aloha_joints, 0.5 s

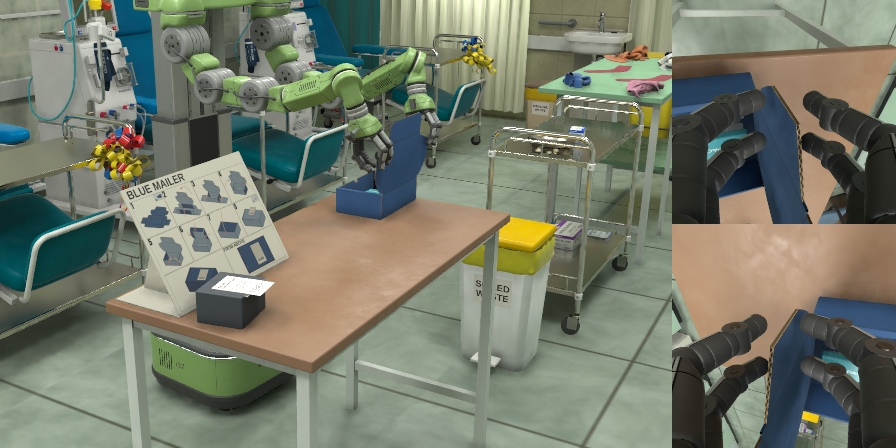R joints -3 45 30 34 50 -113 -146, 741 -102 177, 26 24 -93, -95 -13 -30, 23, tips 19 -19 147, 18 20 146, -18 21 146, -18 -21 146. L joints 6 33 32 56 58 -129 -129, 698 210 176, 31 -17 -94, 95 13 29, 27, tips 18 21 147, 18 -22 147, -18 -22 146, -18 21 146. Torso joints 686. Base. Camera 2085 -2027 794, -58 75 -32, 79 61 0
[0.100, 0.568, 0.553, 0.981, 1.010, -2.245, -2.251, 0.21, 0.018, 0.021, 0.147, 0.018, -0.022, 0.147, -0.018, -0.022, 0.146, -0.018, 0.021, 0.146, -0.058, 0.792, 0.524, 0.595, 0.877, -1.977, -2.554, 0.19, 0.019, -0.019, 0.147, 0.018, 0.020, 0.146, -0.018, 0.021, 0.146, -0.018, -0.021, 0.146, 0.686, 0.000, 0.000, 0.000]

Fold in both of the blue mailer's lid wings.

[0.081, 0.568, 0.554, 0.980, 1.001, -2.239, -2.240, 0.07, 0.018, 0.011, 0.147, 0.018, -0.012, 0.147, -0.018, -0.013, 0.146, -0.018, 0.013, 0.146, -0.076, 0.790, 0.527, 0.595, 0.873, -1.974, -2.540, 0.05, 0.019, -0.010, 0.147, 0.018, 0.011, 0.146, -0.018, 0.013, 0.146, -0.018, -0.013, 0.146, 0.686, 0.000, 0.000, 0.000]
